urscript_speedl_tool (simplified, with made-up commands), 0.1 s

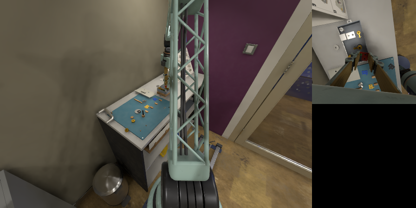R 98 516 910, 0 100 -1, 49 -1 -87, 35. Head -53 39. Camera 618, 0 63 77, 100 0 0

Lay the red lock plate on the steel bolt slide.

speedl(in_tool([0.085, -0.105, -0.001, 0.02, -0.06, 1.45]), a=5)
rq_move(211)
set_head([0.00, 0.00])
